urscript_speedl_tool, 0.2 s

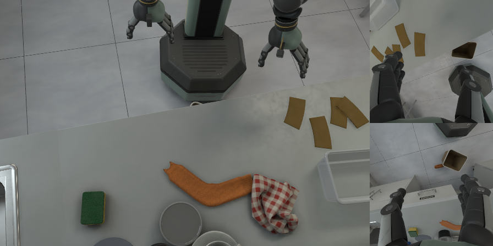R -54 816 626, 0 100 -3, 100 0 7, 116, tips 0 -66 148, 23 68 148, 0 68 148, -23 68 148. L 365 801 518, 25 93 -28, -87 34 35, 116, tips 0 66 148, 23 -67 148, 0 -67 148, -23 -67 148. Base. Camera 1786, 7 93 36, 100 -7 0

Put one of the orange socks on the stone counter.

speedl(in_tool([0.023, -0.001, -0.004, 0.00, -0.08, -0.04]), a=5) # right
rq_move(16) # right
set_thumb([0.000, 0.017, -0.002]) # right
set_index([0.000, -0.008, 0.003]) # right
set_middle([0.000, -0.008, 0.003]) # right
set_ring([0.000, -0.008, 0.003]) # right
speedl(in_tool([-0.101, 0.053, -0.008, 0.63, 0.44, 1.20]), a=5) # left
rq_move(16) # left
set_thumb([0.000, -0.008, 0.000]) # left
set_index([0.000, 0.012, 0.000]) # left
set_middle([0.000, 0.012, 0.000]) # left
set_ring([0.000, 0.012, 0.000]) # left
set_base([0.000, 0.000, 0.00])
